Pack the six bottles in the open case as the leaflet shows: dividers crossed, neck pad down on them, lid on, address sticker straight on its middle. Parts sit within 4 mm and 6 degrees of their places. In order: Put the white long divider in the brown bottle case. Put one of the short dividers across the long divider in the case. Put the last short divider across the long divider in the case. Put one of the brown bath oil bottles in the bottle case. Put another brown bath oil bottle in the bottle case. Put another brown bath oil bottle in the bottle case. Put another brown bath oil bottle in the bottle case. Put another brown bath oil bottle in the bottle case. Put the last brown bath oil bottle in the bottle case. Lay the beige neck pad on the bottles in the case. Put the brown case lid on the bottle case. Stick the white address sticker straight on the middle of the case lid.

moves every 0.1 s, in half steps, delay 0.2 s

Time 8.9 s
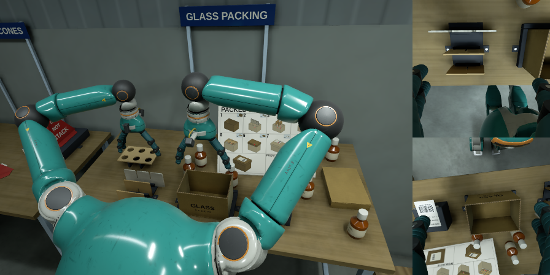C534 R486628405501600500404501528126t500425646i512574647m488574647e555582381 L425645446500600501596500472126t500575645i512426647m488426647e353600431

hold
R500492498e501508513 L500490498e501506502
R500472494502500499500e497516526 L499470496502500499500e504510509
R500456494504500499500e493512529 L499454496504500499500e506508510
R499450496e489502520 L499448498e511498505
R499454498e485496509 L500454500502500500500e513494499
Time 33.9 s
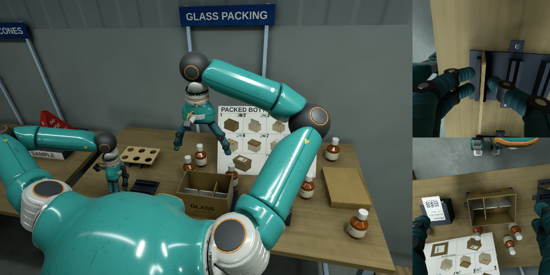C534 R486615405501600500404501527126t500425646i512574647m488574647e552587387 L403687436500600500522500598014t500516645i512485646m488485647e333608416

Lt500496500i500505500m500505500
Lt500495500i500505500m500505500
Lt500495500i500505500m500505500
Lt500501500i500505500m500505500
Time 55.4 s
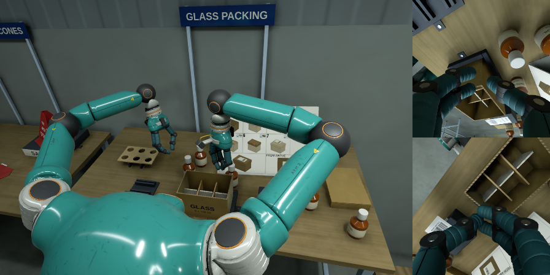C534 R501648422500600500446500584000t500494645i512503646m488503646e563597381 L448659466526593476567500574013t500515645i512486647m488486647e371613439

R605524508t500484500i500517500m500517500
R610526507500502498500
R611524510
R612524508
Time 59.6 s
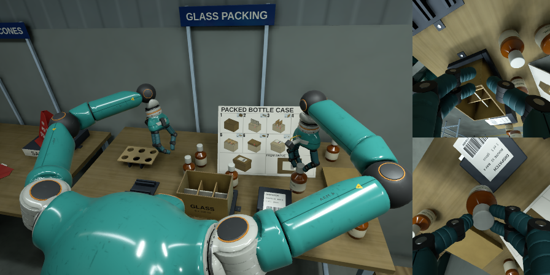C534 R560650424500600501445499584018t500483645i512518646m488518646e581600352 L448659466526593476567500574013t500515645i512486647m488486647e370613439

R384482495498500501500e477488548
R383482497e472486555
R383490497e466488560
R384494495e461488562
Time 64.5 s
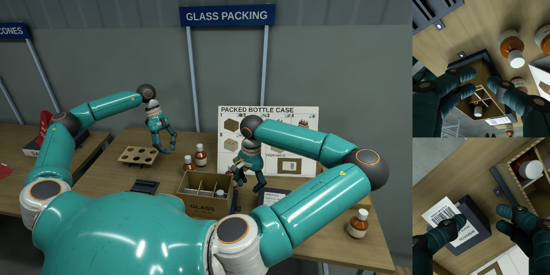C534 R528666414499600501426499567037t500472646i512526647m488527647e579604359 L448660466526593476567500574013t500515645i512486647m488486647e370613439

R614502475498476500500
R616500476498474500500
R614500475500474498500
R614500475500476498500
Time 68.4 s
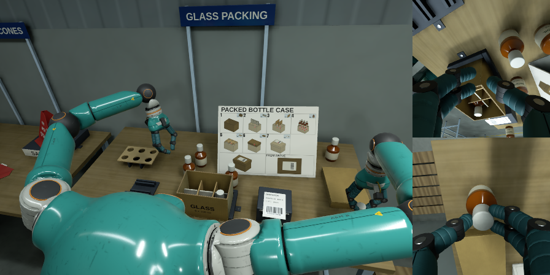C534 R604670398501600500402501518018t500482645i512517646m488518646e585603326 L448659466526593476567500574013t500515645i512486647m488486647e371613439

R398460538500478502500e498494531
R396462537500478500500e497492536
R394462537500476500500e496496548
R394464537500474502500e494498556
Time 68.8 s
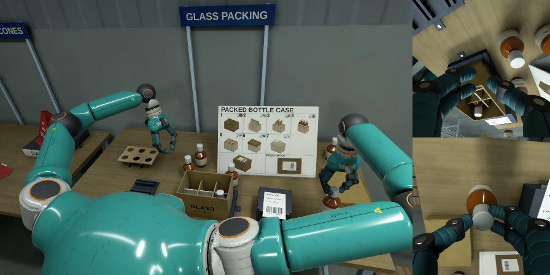C534 R585661406500600500400500506018t500482645i512517646m488518647e584602330 L448659466526593476567500574013t500515645i512486647m488486647e371613439

R393468539500474502500e490496564
R393468539500474500500e484492572
R396470537500472500500
R395474539500472502500
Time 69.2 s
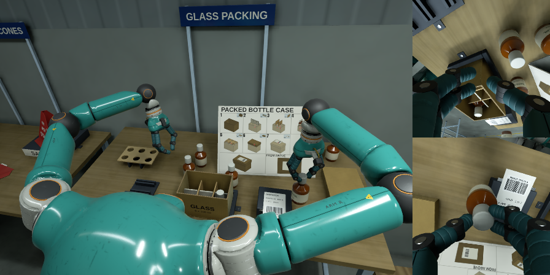C534 R559652415501600500401501485018t500482645i512517646m488518647e582600346 L448659466526593476567500574013t500515645i512486647m488486647e371613439

R393472539500476502500
R391476538500476502500
R393482539500476500500e452490583
R393486541500478500500e446490581
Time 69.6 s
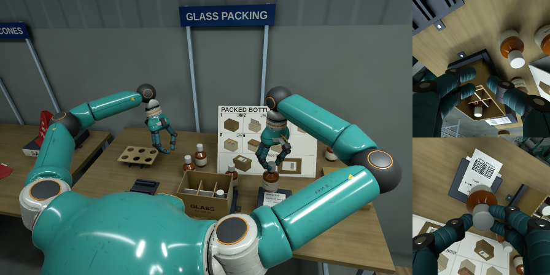C534 R535647424500600500406500465018t500482645i512517646m488518647e575600365 L448659466526593476567500574013t500515645i512486647m488486647e371613439

R398494538500482502500e444494574
R409502533500484502500
R425502526502488500500
R443504521502492500500
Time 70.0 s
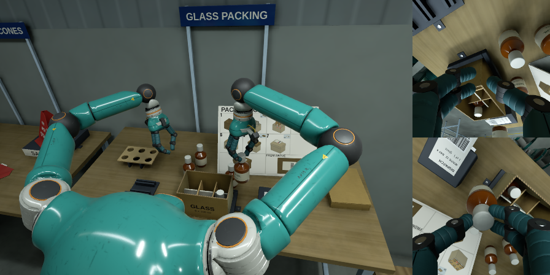C534 R512645433500600499413500451018t500482645i512517646m488518647e563598382 L448660466526593476567500574013t500515645i512486647m488486647e371613439

R466510512
R486514505500498500500
R498510501500498500500
hold
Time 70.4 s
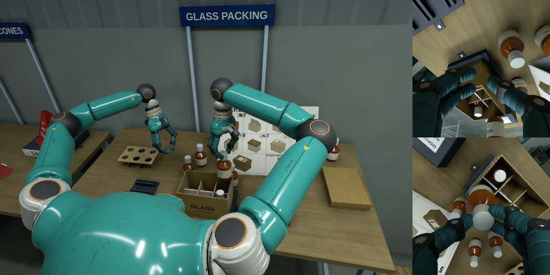C534 R501646437500600500416500446018t500482645i512517646m488518647e557599388 L448659466526593476567500574013t500515645i512486647m488486647e371613439

hold
hold
R498518500501500504500
R499538498500500506500
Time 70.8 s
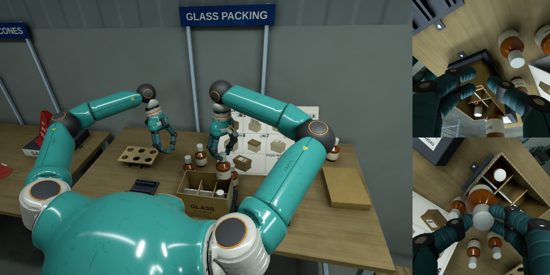C534 R501647437501600500416500446018t500482645i512517646m488518647e557600388 L448659466526593476567500574013t500515645i512486647m488486647e371613439

R500550498501500504500
R500554500
R500550500e506520500
R500548500e504516501
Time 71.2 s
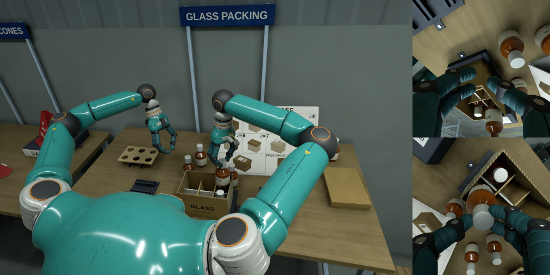C534 R501658437497600501416498445018t500482645i512517646m488518647e560606388 L448659466526593476567500574013t500515645i512486647m488486647e371613439

R500556500
R500566500
R500560500
R500548500
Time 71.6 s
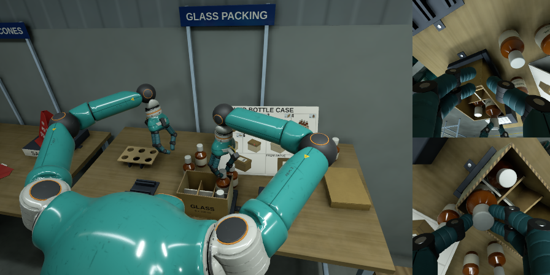C534 R501671436497600501416498445018t500482645i512517646m488518647e560612388 L448659466526593476567500574013t500515645i512486647m488486647e370613439

R500534502
R500522500
R500510500
hold
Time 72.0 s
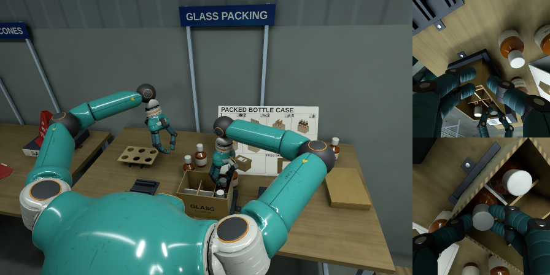C534 R501679437497600501416498445018t500482645i512517646m488518647e560616389 L448659466526593476567500574013t500515645i512486647m488486647e370613439

hold
R500504500t500511496i500491497m500490497
Rt500500501i500500501m500499500
Rt500498500i500501500m500501500
Rt500498500i500502500m500502500
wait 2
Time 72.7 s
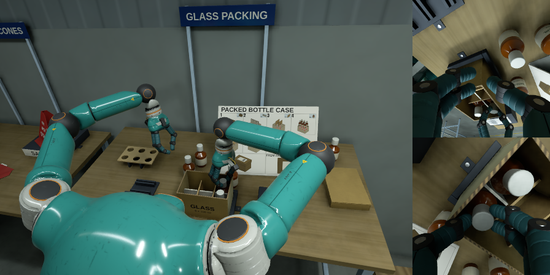C534 R500680437497600501416498445021t500480645i512519646m488520647e560616389 L448660466526593476567500574013t500515645i512486647m488486647e371613439

R500490500
R500466498t500499500
R508446500t500493500i500506500m500507500
R524442502i500507500m500506500
R546454506e519472476
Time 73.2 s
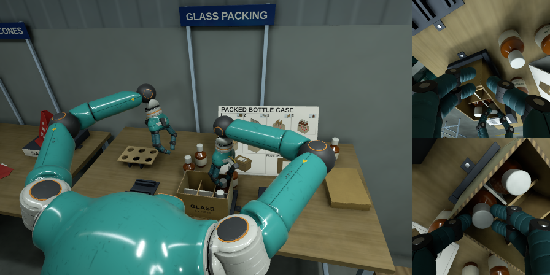C534 R500677436497600501416498445023t500480645i512519646m488520647e561615388 L448660466526593476567500574013t500515645i512486647m488486647e370613439

R569470511e527480468
R576484511e529490468
R566494509
R550496507
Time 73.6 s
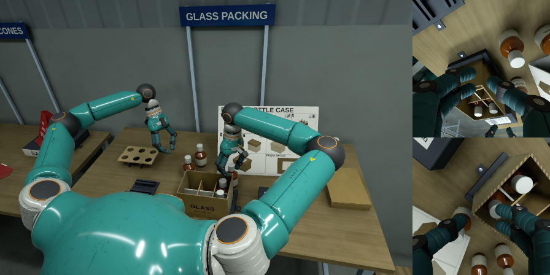C534 R512666438497600501416498445036t500473645i512526646m488526647e566609382 L448659466526593476567500574013t500515645i512486647m488486647e371613439

R533494506
R520498503
hold
hold
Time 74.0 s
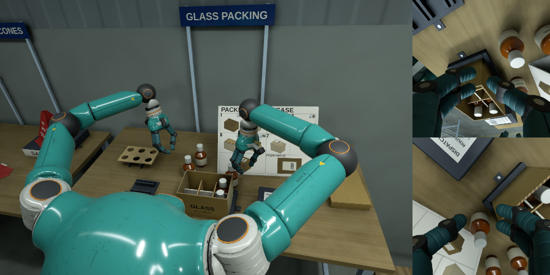C534 R522665439497600501416498445036t500473645i512526646m488526647e569609378 L448659466526593476567500574013t500515645i512486647m488486647e370613439

hold
B500499501
B499496505
B499492511
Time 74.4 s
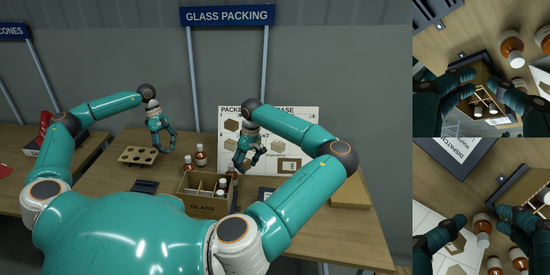C534 R523665440497600501416498445036t500473645i512526646m488526647e569609378 L448659466526593476567500574013t500515645i512486647m488486647e370613439

B499488517
B498484522
B497481528
B497478533
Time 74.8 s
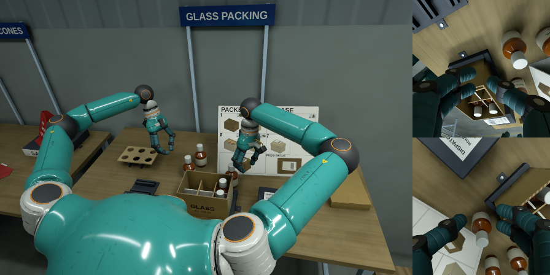C534 R522665441497600500419498441036t500473645i512526646m488526647e572609382 L447659464528593477564500577013t500515645i512486647m488486647e370613433

B497474537
B496471540
B496469544
B496467547
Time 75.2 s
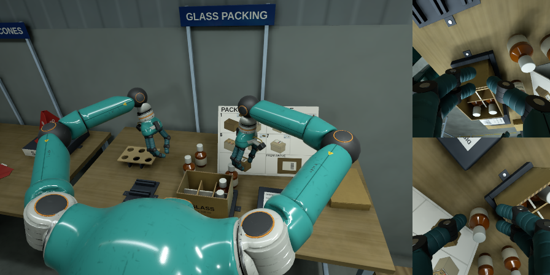C534 R521665445497600500426498433036t500473645i512526646m488526647e576609392 L443659459530593480554500584013t500515645i512486647m488486647e371613420

B496464550
B496463552
R502500500 B497463553
B497462554
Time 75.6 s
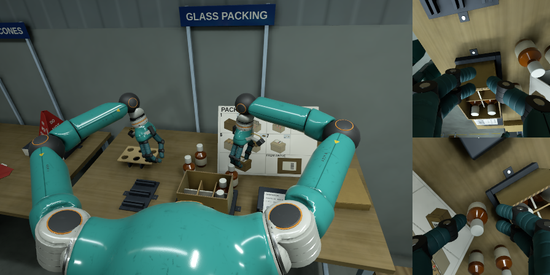C534 R519665448497600500436498423036t500473645i512526646m488526647e580609402 L440659452532593485543500590013t500515645i512486647m488486647e373613406

B496463553
B496463552
B496464551
B496466549
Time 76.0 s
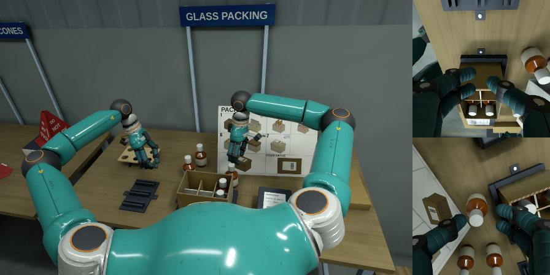C534 R516665453497600499449498414036t500473645i512526646m488526647e584609417 L437659444534593490527500596013t500515645i512486647m488486647e378613387

B496468546
B496470543
B497472540
B497475536
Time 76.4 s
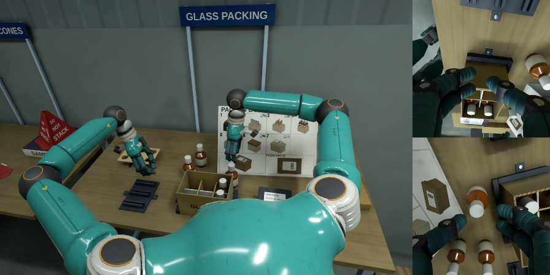C534 R512665457497600499464498407036t500473645i512526646m488526647e585609435 L436659435536593496511500599013t500515645i512486647m488486647e388613367

B497478531
B498482526
B498485521
B498489515
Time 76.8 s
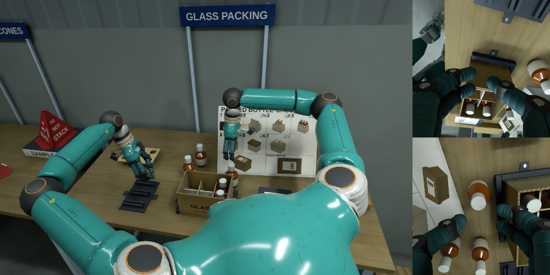C534 R509665459497600499473498404036t500473645i512526646m488526647e584609442 L436659430536593499502500600013t500515645i512486647m488486647e394613360

B499493509
B500497504
hold
hold
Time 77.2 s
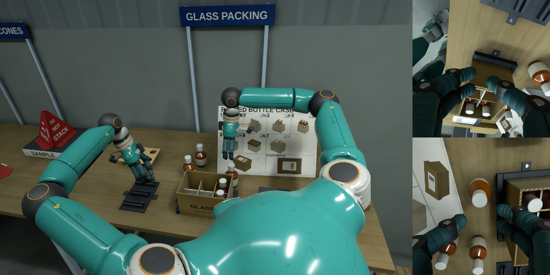C534 R508665460497600499477498403036t500473645i512526646m488526647e583609447 L436659428536593501498500600013t500515645i512486647m488486647e398613355

hold
hold
R515508500500500498500
R525514498503500495500
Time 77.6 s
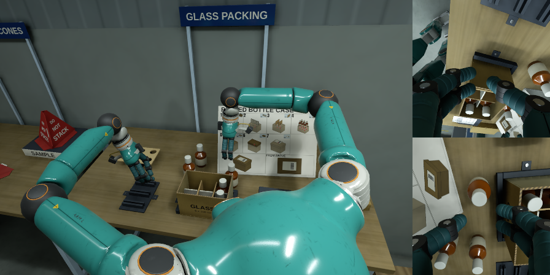C534 R508665460497600499477498403036t500473645i512526646m488526647e583609447 L436659428536593501498500600013t500515645i512486647m488486647e398613355

R521518497
R509516498
R502512500
hold
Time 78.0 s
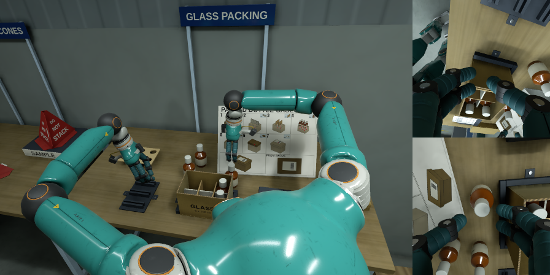C534 R512668459500600500477500403036t500473645i512526646m488526647e586610447 L436659428536593501498500600013t500515645i512486647m488486647e398613355

hold
hold
R494518500t500501500i500499500m500498499
R487538503t500506499i500496499m500494499
R487544503500500498500t500501500i500499500m500498500
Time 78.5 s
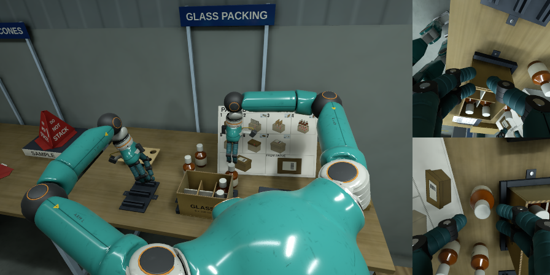C534 R512669460500600500477500403036t500473645i512526646m488526647e586611447 L436659428536593501498500600013t500515645i512486647m488486647e398613355

R491538502t500506499i500495499m500495499
R496530501t500499501i500500501m500501501
R500522500t500502501i500497501m500497501
R500512500t500503501i500496501m500496501
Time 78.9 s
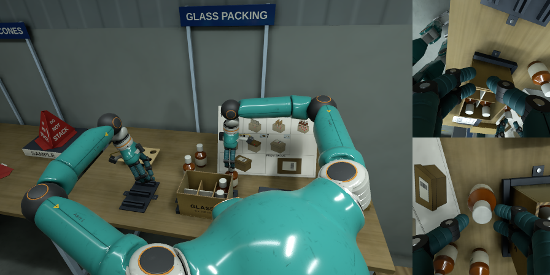C534 R509677460501600500477500403030t500476645i512524646m488523646e583615448 L436660428536593501498500600013t500515645i512486647m488486647e398613355

R500504500t500505500i500495500m500494500
Rt500505500i500494500m500494500
Rt500501500i500494500m500494500
Rt500504499i500497499m500496499
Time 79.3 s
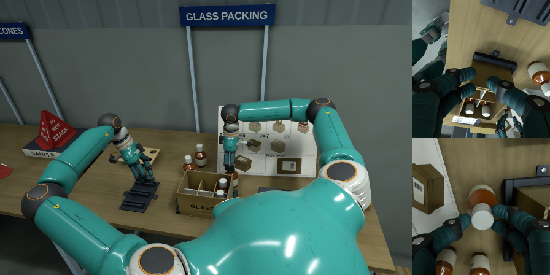C534 R509680460500600500477500403022t500480646i512520647m488519647e583616448 L436659428536593501498500600013t500515645i512486647m488486647e398613355

Rt500514494i500491496m500490495
Rt500523490i500485494m500484493
R500496500t500524489i500483493m500482492
R498472500i500483493
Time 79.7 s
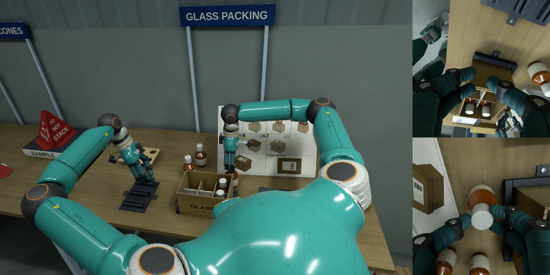C534 R509680460501600500477500403019t500481645i512518646m488516647e583616448 L436659428536593501498500600013t500515645i512486647m488486647e398613355

R492446500i500482493
R477420502500494500500e478460498
R462404503500484500500e461454498
R445396498500466500500e441456497
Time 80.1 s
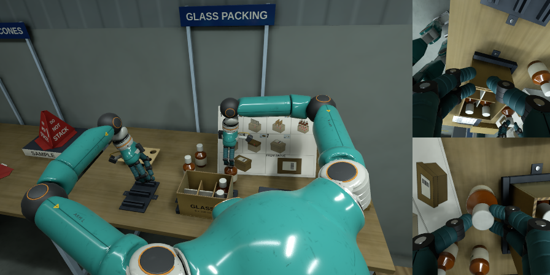C534 R507670460500600500479500402018t500482645i512518646m488516647e581611448 L436659428536593501498500600013t500515645i512486647m488486647e398613355

R430402491500452500500e425460493
R417418477500442500500e414464490
R410434463500438500500e409470485
R412462449500442500500e413484484
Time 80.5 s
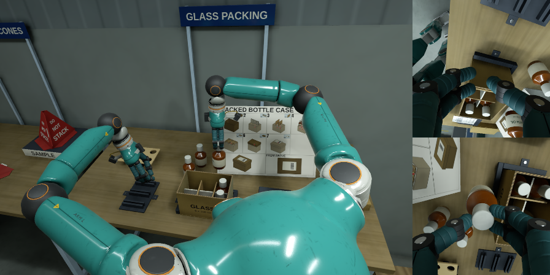C534 R492649458500600500512500401018t500482645i512518646m488516647e565602447 L436659428536593501498500600013t500515645i512486647m488486647e398613355

R418482442500452502500e422492480
R433504446500466500500e437500482
R447508456502476500500
R470518474500488500500
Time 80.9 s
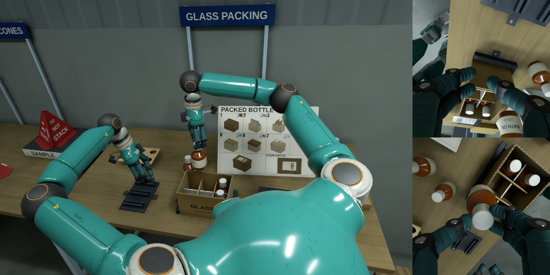C534 R474644447501600500547500412018t500482645i512518646m488516647e548600443 L436659428536593501498500600013t500515645i512486647m488486647e398613355

R488518489500496502500
R498512500
R500502500
hold
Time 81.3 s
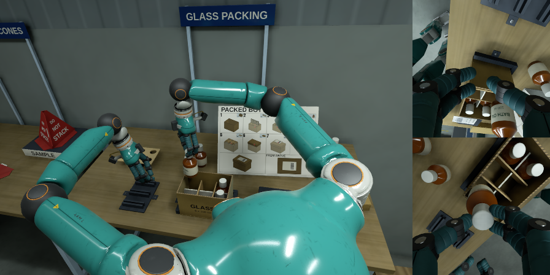C534 R470648443500600500552500415018t500482645i512518646m488516647e544602442 L436659428536593501498500600013t500515645i512486647m488486647e398613355

hold
R500518500498500500500
R502538500
R502552500
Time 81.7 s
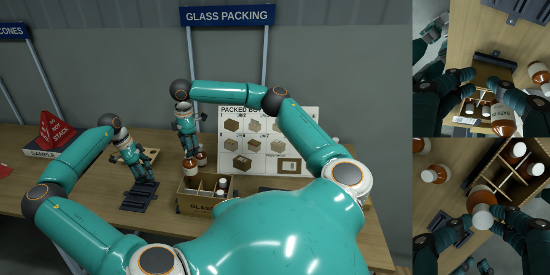C534 R470648443500600500552500415018t500482645i512518646m488516647e544602442 L436659428536593501498500600013t500515645i512486647m488486647e398613355

R500554502
R500552500
R500546500
R500556500e501524502
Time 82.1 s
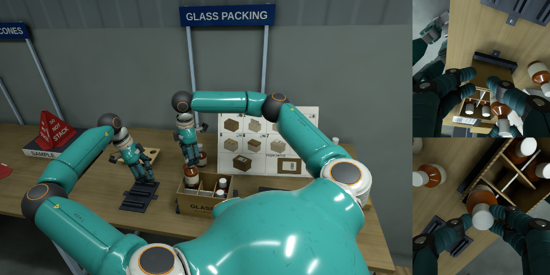C534 R470660443500600499553499415018t500482645i512518646m488516647e545608443 L436659428536593501498500600013t500515645i512486647m488486647e398613355

R500566500e500528502
R500560500e499530504
R500548500e499526504
R500534500500500500500e500518502
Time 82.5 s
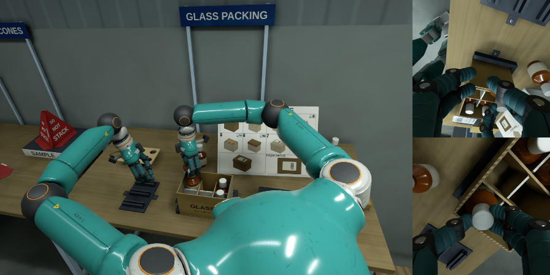C534 R470674443500600499553499415018t500482645i512518646m488516647e545616444 L436659428536593501498500600013t500515645i512486647m488486647e398613355

R500522500
R500512500
hold
hold
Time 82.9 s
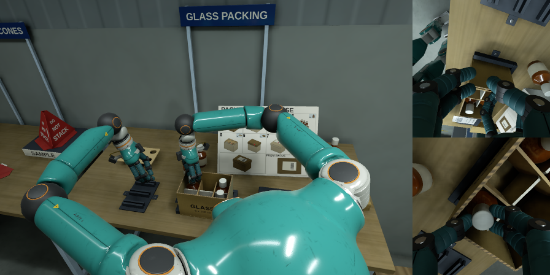C534 R470680443500600499553499415018t500482645i512518646m488516646e545619445 L436659428536593501498500600013t500515645i512486647m488486647e398613355

hold
Rt500517493i500486495m500486495
Rt500506498i500495499m500495499
R502504500t500499500i500501500m500501500
Rt500498500i500502500m500502500
Rt500498500i500502500m500502500
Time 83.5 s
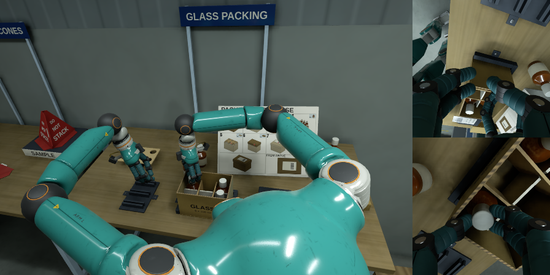C534 R470680443500600499553499415019t500481645i512518647m488517647e545619445 L436660428536593501498500600013t500515645i512486647m488486647e398613355

hold
R500496502
R502474500
R506446500500502500500t500496500i500504500m500505500
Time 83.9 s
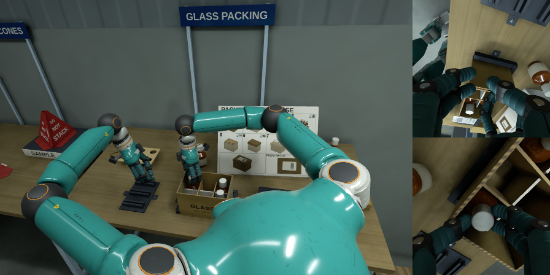C534 R470680443500600499553499415023t500480645i512520647m488519647e545619445 L436660428536593501498500600013t500515645i512486647m488486647e398613355

R535436501500512500500t500493500i500506500m500508500
R569442505500522500500t500494500m500507500
R598456511500528500500e596470518
R616470513498528500500e614474515
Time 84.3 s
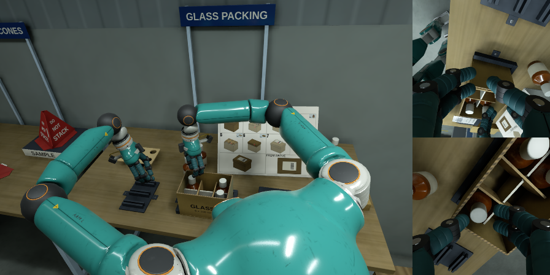C534 R478667444500600500545500411034t500474645i512525647m488525647e553612447 L436659428536593501498500600013t500515645i512486647m488486647e398613355

R625480513499528498500
R625486513500526498500
R622486515500526500500
R624488515498526500500
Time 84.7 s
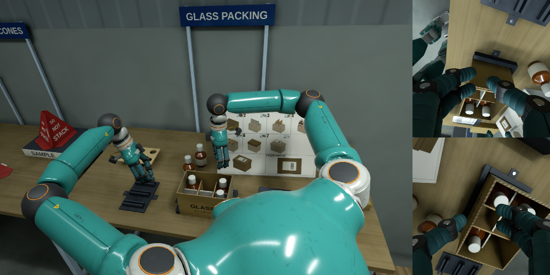C534 R505662446500600500525500403037t500472645i512526647m488527647e580608448 L436659428536593501498500600013t500515645i512486647m488486647e398613355

R624490517499526498500e617480462
R623490519500526498500
R623490521500526498500
R623492521500526498500
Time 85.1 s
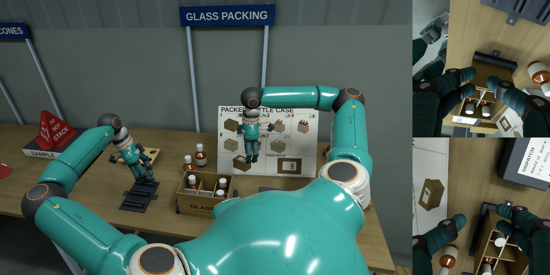C534 R532659450499600500504500400037t500472645i512526647m488527647e607604439 L436659428536593501498500600013t500515645i512486647m488486647e398613355

R624492525500526498500
R623496529500526500500
R620498532500526500500
R619498536500524498500
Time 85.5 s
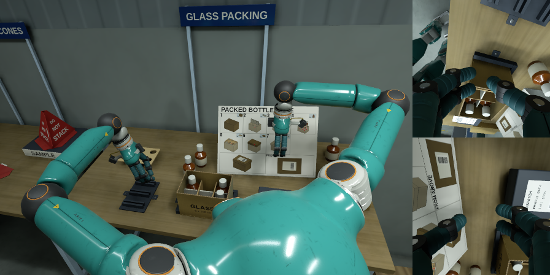C534 R560658455499600500484500401037t500472645i512526647m488527647e628601423 L436659428536593501498500600013t500515645i512486647m488486647e398613355

R618500540500524498500
R617504544500524500500
R611508549500524500500
R611510557500522498500
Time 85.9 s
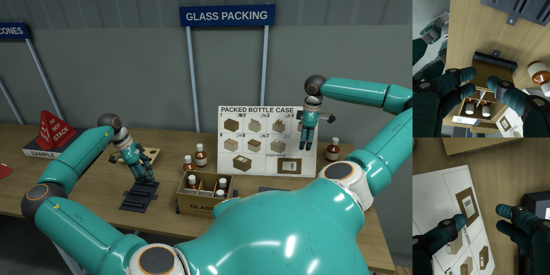C534 R586658464499600500466499406037t500472645i512526647m488527647e637597409 L436659428536593501498500600013t500515645i512486647m488486647e398613355

R605516566500520498500
R599520573500520498500
R588522574500518498500
R579524572502514500500
